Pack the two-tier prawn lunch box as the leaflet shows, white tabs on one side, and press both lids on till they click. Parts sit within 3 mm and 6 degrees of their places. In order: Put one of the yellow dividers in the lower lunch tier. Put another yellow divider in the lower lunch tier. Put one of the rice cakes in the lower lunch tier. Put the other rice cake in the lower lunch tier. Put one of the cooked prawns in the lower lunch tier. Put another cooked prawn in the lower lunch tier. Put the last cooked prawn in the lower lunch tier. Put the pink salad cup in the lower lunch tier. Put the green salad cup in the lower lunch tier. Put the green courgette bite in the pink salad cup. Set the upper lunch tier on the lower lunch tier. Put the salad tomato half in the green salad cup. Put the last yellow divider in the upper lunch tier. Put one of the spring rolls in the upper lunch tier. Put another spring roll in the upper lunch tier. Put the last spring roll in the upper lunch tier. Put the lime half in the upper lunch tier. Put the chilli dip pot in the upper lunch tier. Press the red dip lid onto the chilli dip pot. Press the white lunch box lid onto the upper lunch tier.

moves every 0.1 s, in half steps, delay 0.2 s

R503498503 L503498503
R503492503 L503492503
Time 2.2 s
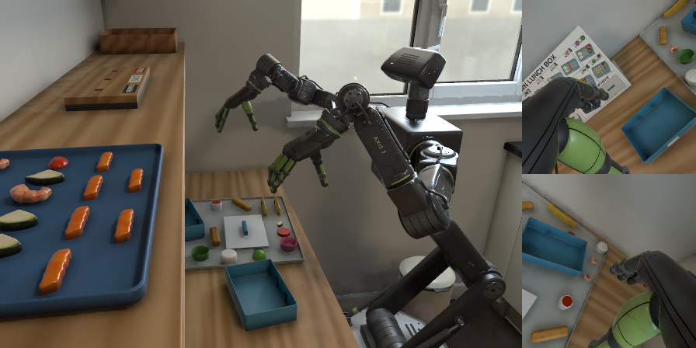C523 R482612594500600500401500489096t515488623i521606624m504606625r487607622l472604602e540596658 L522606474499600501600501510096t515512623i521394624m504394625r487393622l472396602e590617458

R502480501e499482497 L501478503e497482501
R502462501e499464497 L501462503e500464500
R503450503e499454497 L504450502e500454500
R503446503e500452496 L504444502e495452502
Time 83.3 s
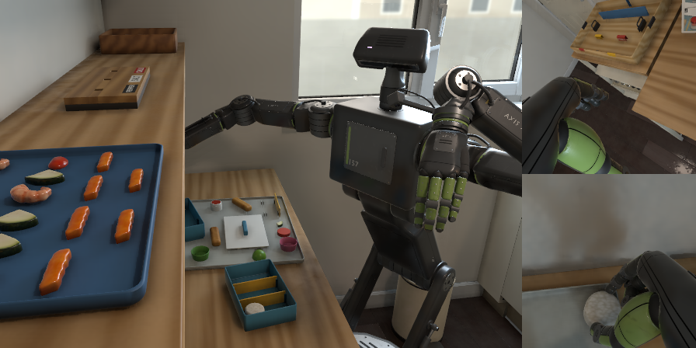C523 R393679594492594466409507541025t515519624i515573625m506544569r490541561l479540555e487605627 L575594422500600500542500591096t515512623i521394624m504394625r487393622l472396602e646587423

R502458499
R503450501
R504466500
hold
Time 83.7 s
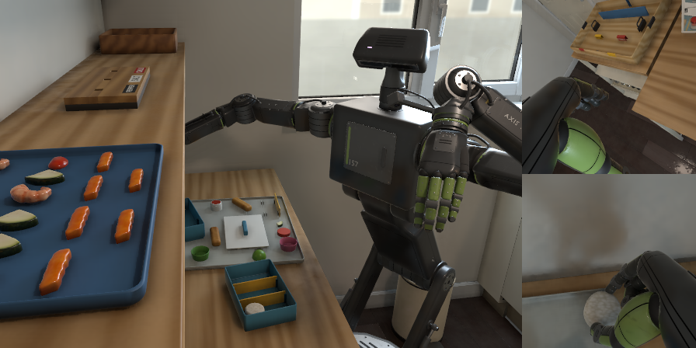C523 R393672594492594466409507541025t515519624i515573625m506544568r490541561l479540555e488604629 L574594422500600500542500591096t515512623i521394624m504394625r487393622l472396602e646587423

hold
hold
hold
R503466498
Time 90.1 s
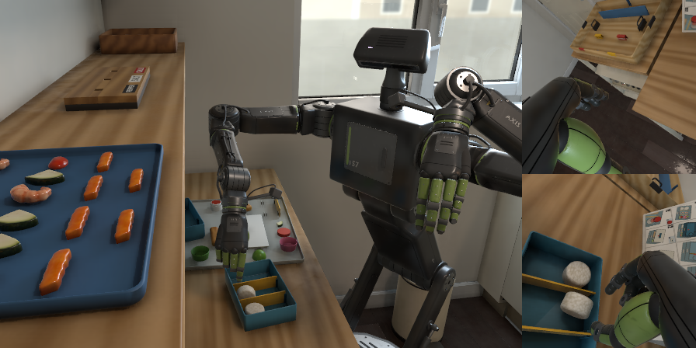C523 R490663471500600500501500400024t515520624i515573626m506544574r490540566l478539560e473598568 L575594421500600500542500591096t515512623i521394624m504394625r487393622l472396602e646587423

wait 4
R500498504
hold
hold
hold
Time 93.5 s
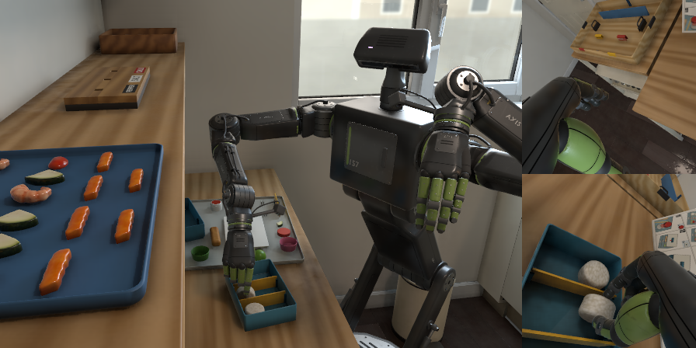C523 R494675469500600493505493400012t515527624i516565626m507544567r490541561l479540555e474605568 L575594421500600500542500591096t515512623i521394624m504394625r487393622l472396602e646587423

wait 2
R504494507500504500500
R506490510500510500500
R511492514502518499500
R518496517504526500500
R519496514503530501500
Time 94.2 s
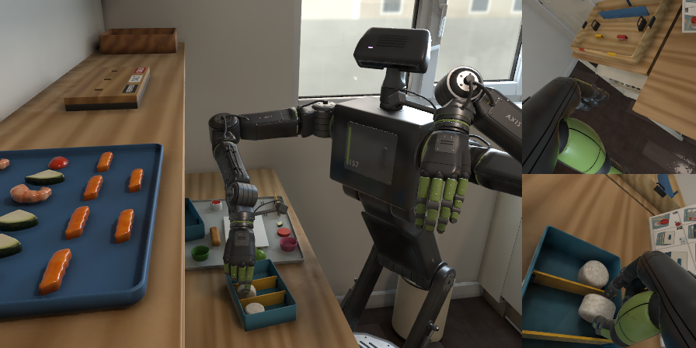C523 R494674470500600493500493400012t515527624i516565625m507544567r490541561l479540555e473605568 L575594421500600500542500591096t515512623i521394624m504394625r487393622l472396602e646587423

R515496509500532500500
R511498507502534499500
R510500505502536499500
R512498504500536500500e505508478
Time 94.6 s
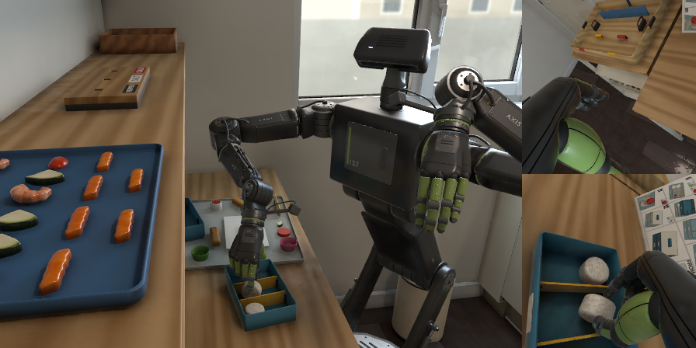C523 R498674473499600495477495403012t515527624i516565625m507544567r490541561l479540555e474608568 L575594421500600500542500591096t515512623i521394624m504394625r487393622l472396602e646587423

R513498506500534500500
R510496505503534501500
R510498505503534501500
R511498507502534499500
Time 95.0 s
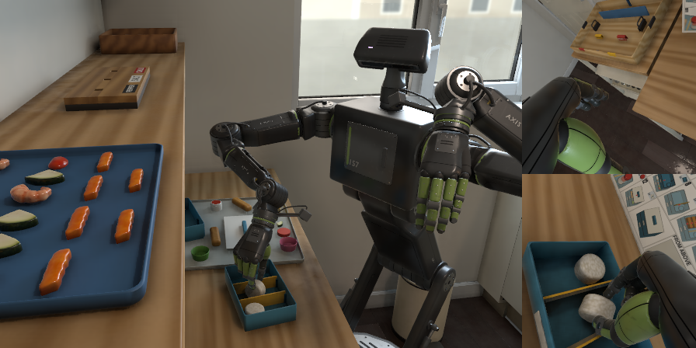C523 R500673473498600497449496414012t515527624i516565625m507544567r490541561l479540555e475612562 L575594421500600500542500591096t515512623i521394624m504394625r487393622l472396602e646587423

R511500507502534499500
R510498505500534500500
R510498505500534500500
R511500507502536499500e515506464
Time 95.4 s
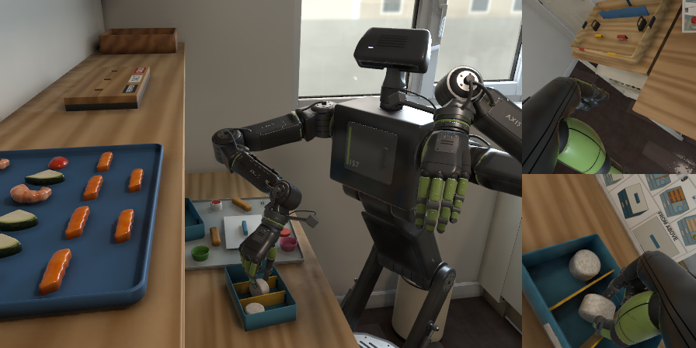C523 R502674474498600498430498428012t515527624i516565625m507544567r490541561l479540555e477614558 L575594421500600500542500591096t515512623i521394624m504394625r487393622l472396602e646587423

R511498507502536499500
R510496505502534499500
R510498505502532499500
R509500506500530500500
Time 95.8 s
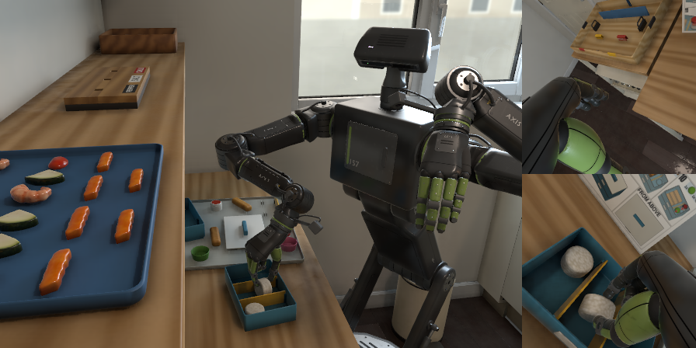C523 R505674475499600499412499452012t515527624i516565625m507544567r490541561l479540555e481617549 L575594421500600500542500591096t515512623i521394624m504394625r487393622l472396602e646587423

R509500506500524500500
hold
R501498502500504500500
Rt501507499i500494499r500501499
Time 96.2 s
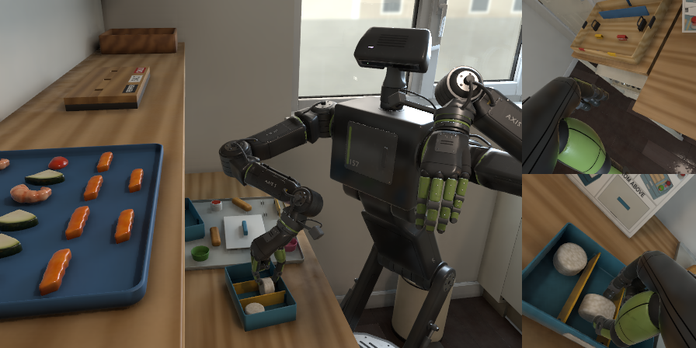C523 R506674476500600499405499468012t515527624i516565625m507544567r490541561l479540555e483619545 L575594421500600500542500591096t515512623i521394624m504394625r487393622l472396602e646587423

hold
hold
R500500500
R498502497
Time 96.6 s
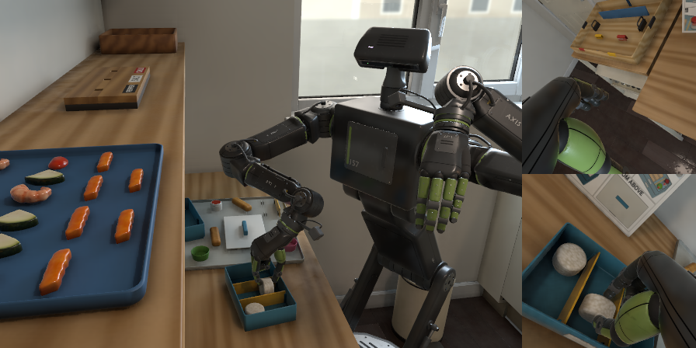C523 R506674476500600500405499469012t515528625i515566626m507544567r490542560l479540554e484619545 L575594421500600500542500591096t515512623i521394624m504394625r487393622l472396602e646587423

R496502493
R497502492t501505499i501495499
Rt500502500i500498500
Rt500499500i500501500
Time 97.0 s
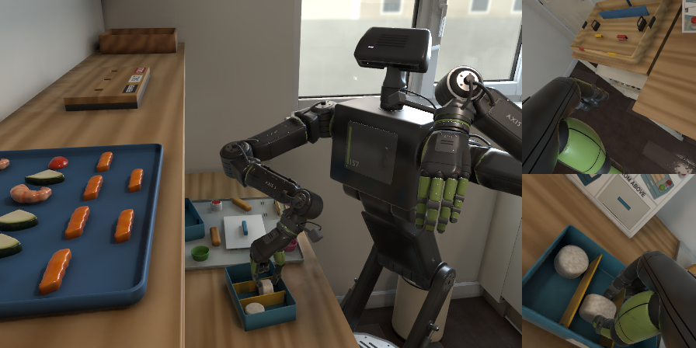C523 R506674474499600500405499469012t515528625i515565626m507544567r490542560l479540554e484619544 L575594421500600500542500591096t515512623i521394624m504394625r487393622l472396602e646587423

R498502504t500497500i500504500
Rt500495500i500506500
Rt500488499i500512499m500500502r500500502l500500502
Rt500491499i500509499r500498503l500499504
